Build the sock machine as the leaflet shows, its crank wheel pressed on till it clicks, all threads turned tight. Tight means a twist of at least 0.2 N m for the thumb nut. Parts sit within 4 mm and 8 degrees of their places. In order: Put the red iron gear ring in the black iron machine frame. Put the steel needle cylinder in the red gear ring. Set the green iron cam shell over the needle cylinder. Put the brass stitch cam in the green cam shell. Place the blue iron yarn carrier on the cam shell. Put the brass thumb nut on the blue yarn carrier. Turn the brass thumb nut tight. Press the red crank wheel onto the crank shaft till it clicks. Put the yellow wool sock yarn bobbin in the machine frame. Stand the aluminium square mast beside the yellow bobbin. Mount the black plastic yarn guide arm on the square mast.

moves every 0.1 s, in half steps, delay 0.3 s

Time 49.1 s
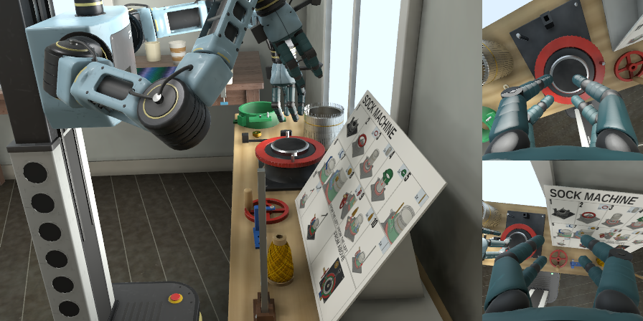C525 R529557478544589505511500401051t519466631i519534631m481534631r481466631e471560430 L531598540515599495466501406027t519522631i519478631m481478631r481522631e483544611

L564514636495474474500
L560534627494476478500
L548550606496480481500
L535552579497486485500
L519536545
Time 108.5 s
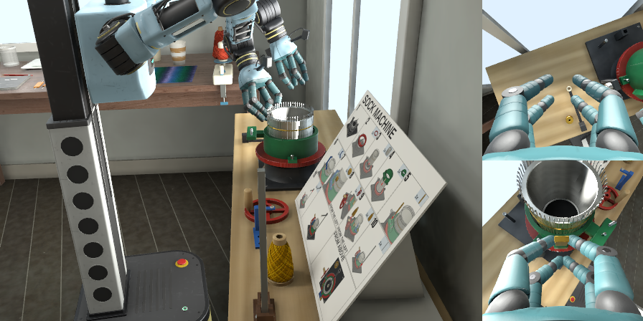C525 R513604548531581449419494442014t519484630i519514631m481506630r481496630e493521510 L539594592541590485466500406027t519522631i519479631m481479631r481521631e475542664

R497512499
R497512499
R497512499
hold
hold
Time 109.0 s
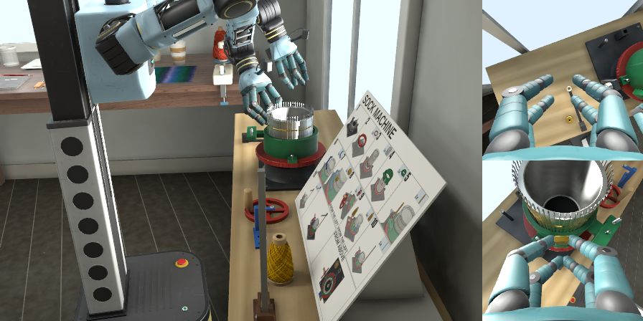C525 R513607548531581449419494442014t519484630i519514631m481506630r481496630e494522511 L539594592541590485466500406027t519522631i519479631m481479631r481521631e475542664

hold
R498500501t500509497i500486494m500487493r500514493
Rt500502500i500497499m500497499r500503499
Rt500498500i500502500m500502500r500498500
Rt500496500i500503500m500503500r500496500
Rt500493500i500506500m500508500r500491500
Rt500492500i500507500m500513500r500486500
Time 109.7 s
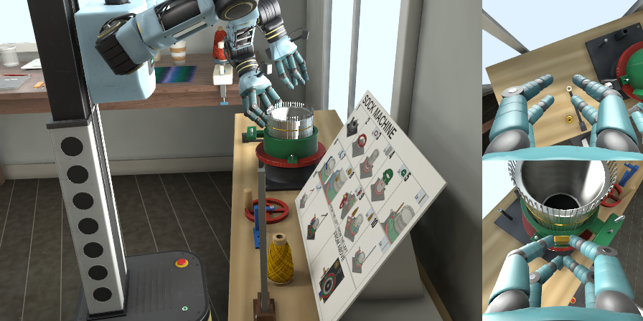C525 R513608548531581449419494442016t519483630i519515631m481507631r481495631e494523512 L539594592541590485466500406027t519522631i519479631m481479631r481521631e475542664

Rt500497500i500504500r500487500
Rt500501500
hold
Rt500502501
Rm500501500
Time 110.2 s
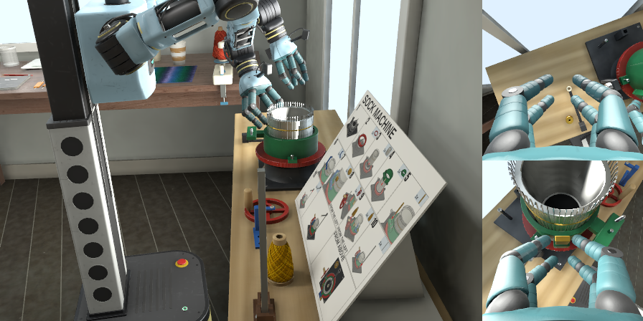C525 R513608548531581449419494442030t519476630i519522631m481519631r481481631e494523512 L539594592541590485466500406027t519522631i519479631m481479631r481521631e475542664

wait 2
R492474509 L486506534503508503500t500503500i500497500m500497500r500503500
R489448516503498501500 L475514572506516506500t500506500i500493500m500493500r500507500
R490428520504484507500 L462522612510524509500
R496426518506466513500 L456528633511528513500
R504430511511448520500 L450530641513532515500
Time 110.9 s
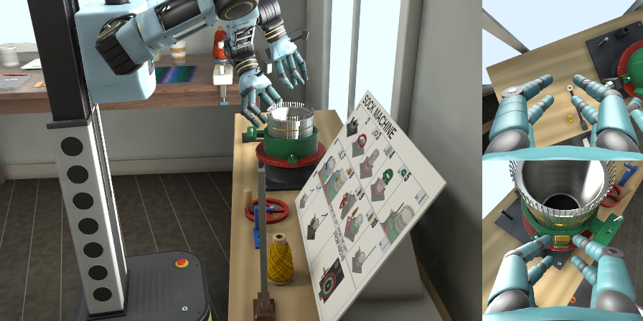C525 R513605549531581450419494442028t519478631i519522631m481522631r481478631e493521511 L537595596540591485463501407032t519524631i519476631m481476631r481524631e473543668

R509436503513438525500 L451532643514532516500
R515438499513432527500 L452532645514532516500
R515442499513430527500e469500420 L452532645514532516500
R517442501513430527500 L452532647514532516500
R515446501515428525500 L450532646514532516500
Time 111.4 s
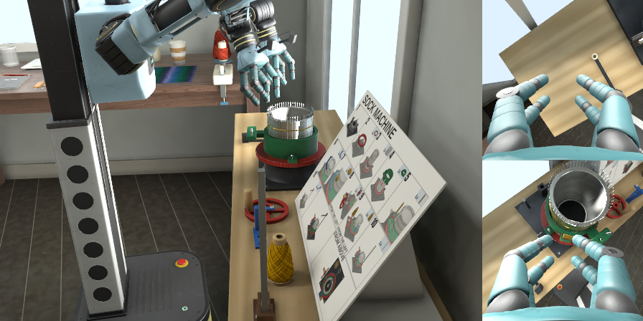C525 R514591552533589467445490417028t519478631i519522631m481522631r481478631e488517498 L527601624528595486444504418040t519528631i519472631m481472631r481528631e458546686

R517450501515428520500 L450532646516532516500
R516460499516428516500 L450532646516532516500e433504533
R515468499515434512500 L452532645516532516500
R512476498513442508500 L452530645514532516500
R506486500508462504500 L452532645514532516500
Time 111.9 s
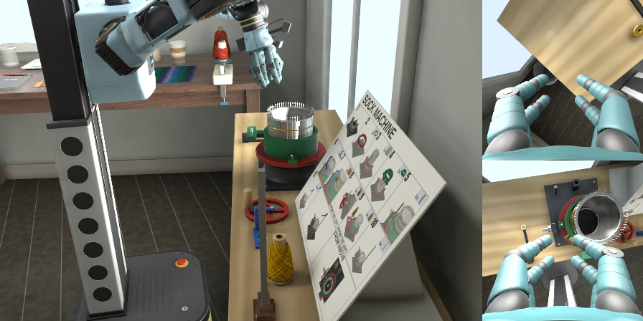C525 R517580553527596493494494400028t519478631i519522631m481522631r481478631e482520483 L517608655515598490426504433040t519528631i519472631m481472631r481528631e442549697

L452530641513530515500
R500498500 L459526622513526513500
L467520597511522509500
L478512560
hold
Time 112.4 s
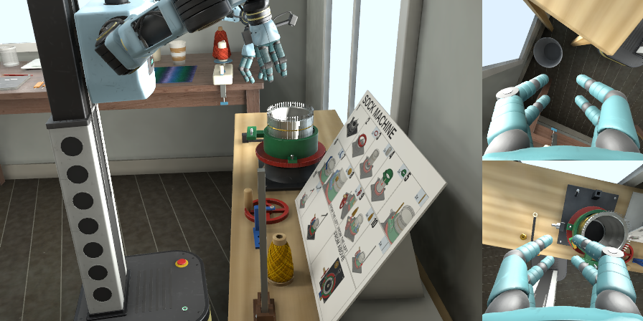C525 R519577554524597505521500402028t519478631i519522631m481522631r481478631e481523478 L507615684503600497413501451040t519528631i519472631m481472631r481528631e431551701

hold
hold
L499498498501500502500
hold
hold
hold
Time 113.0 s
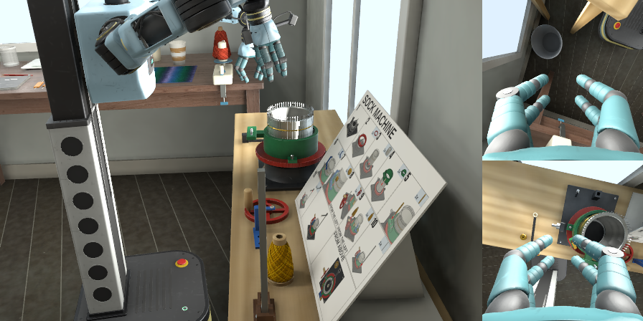C525 R519577554524597505521500402028t519478631i519522631m481522631r481478631e481523478 L505617692501600500410500457040t519528631i519472631m481472631r481528631e429551701

hold
hold
R497500497 L499500496
hold
hold
L499498496
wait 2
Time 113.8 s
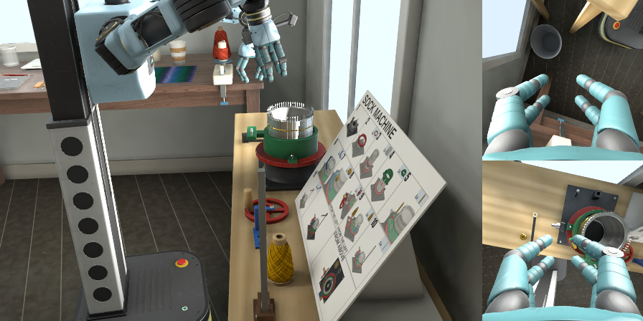C525 R519577554524597505520500402028t519478631i519522631m481522631r481478631e481523478 L505617691500600500410500457040t519528631i519472631m481472631r481528631e430551701

hold
B499498499
B497491497
B494479494
B490467490
B486456487
B482448484
B480441482
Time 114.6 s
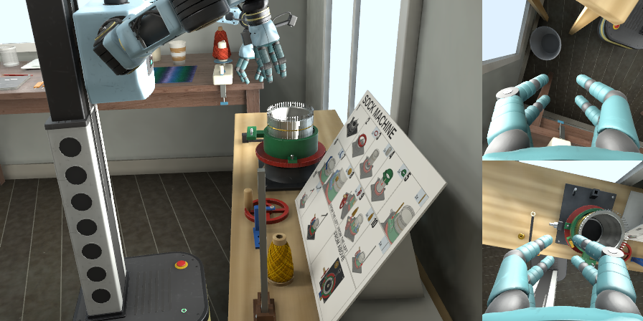C525 R518577548524597504519499402028t519478631i519522631m481522631r481478631e478523469 L505617686500600499409499458040t519528631i519472631m481472631r481528631e431551693

B479437480
B478434480
B478435480
B479437480
B481442481
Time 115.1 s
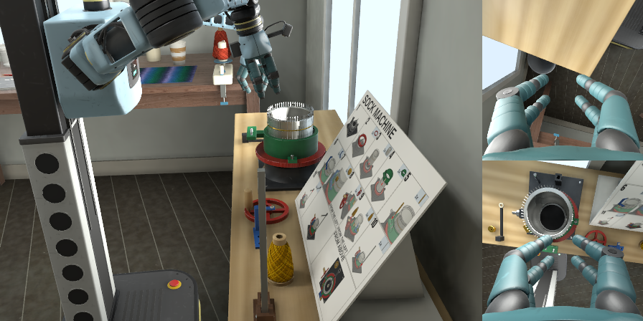C525 R510577510525597503513500401028t519478631i519522631m481522631r481478631e465523434 L506617649500600500407500463040t519528631i519472631m481472631r481528631e433551660

B483449484
B486458487
B489468490
B493479494
hold
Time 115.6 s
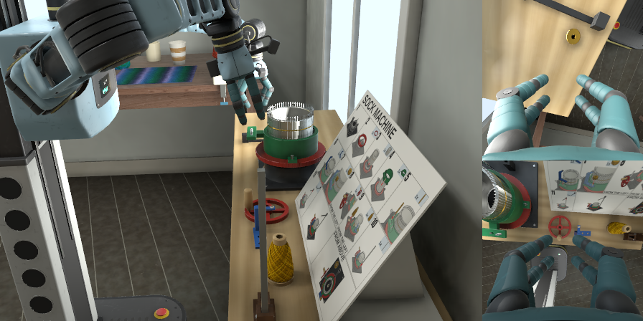C525 R500577472525597502507500400028t519478631i519522631m481522631r481478631e452523401 L506616610500600500405500469040t519528631i519472631m481472631r481528631e433551629

hold
hold
hold
hold
hold
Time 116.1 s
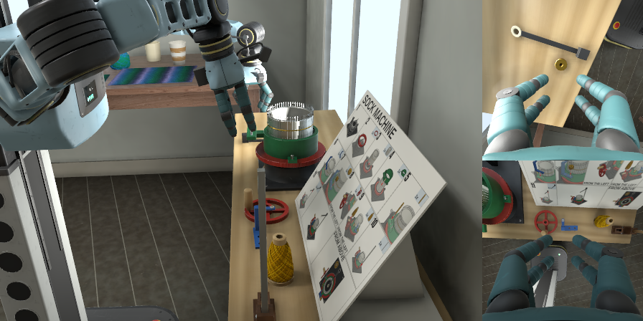C525 R498577464525597501505500400028t519478631i519522631m481522631r481478631e449523395 L505617602500600500404500471040t519528631i519472631m481472631r481528631e432551623

hold
hold
hold
R497536499 L498522496
R498576496 L498542492
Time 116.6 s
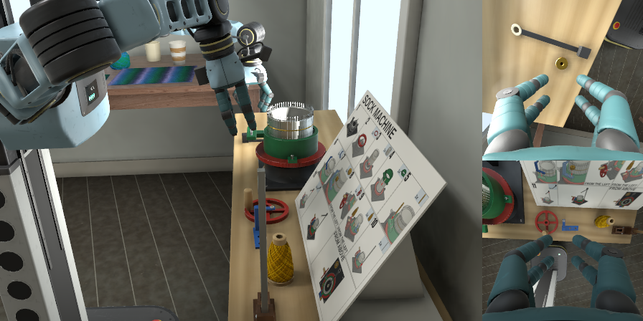C525 R498577464525597501505500400028t519478631i519522631m481522631r481478631e449523395 L505617602500600500404500471040t519528631i519472631m481472631r481528631e432551623

R497620495 L500556491
R499642494 L500552491
R496650493e524546503 L499534494
R495648494500500500500 L498516496
R495630494
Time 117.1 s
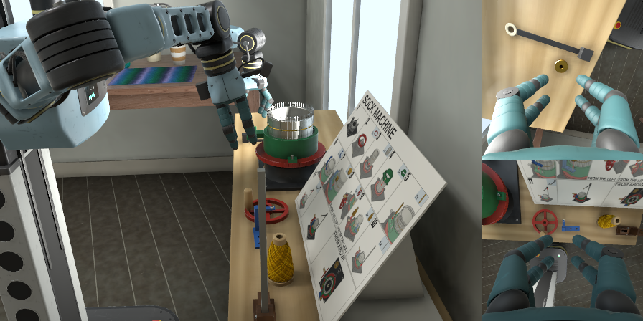C525 R498590464525597501505500400028t519478631i519522631m481522631r481478631e451529395 L505623601499600500404499471040t519528631i519472631m481472631r481528631e434553623

R495604496
R496564497
hold
R497508499
hold
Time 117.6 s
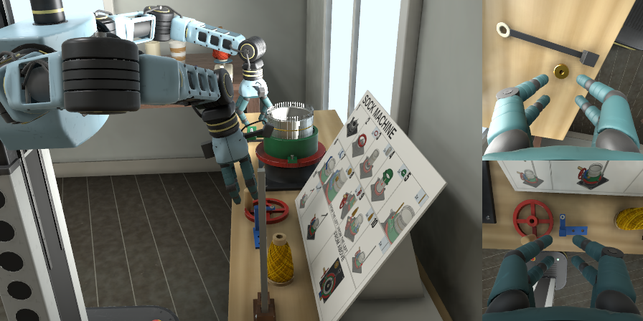C525 R498617463524597501505499400028t519478631i519522631m481522631r481478631e456538397 L505627601500600500404500471040t519528631i519472631m481472631r481528631e434554623

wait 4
R499498498
hold
hold
hold
R502524499
R506546499
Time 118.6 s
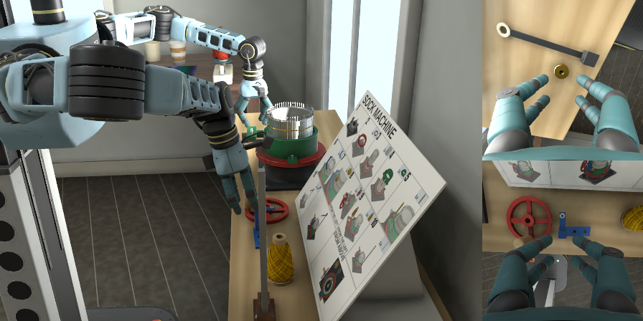C525 R498619463524597501505500400028t519478631i519522631m481522631r481478631e456538397 L505627601500600500404500471040t519528631i519472631m481472631r481528631e434554623

R507556501501500502500
R505544502
R502526499
R499512498
hold
Rt500506500i500495500m500496500r500504500
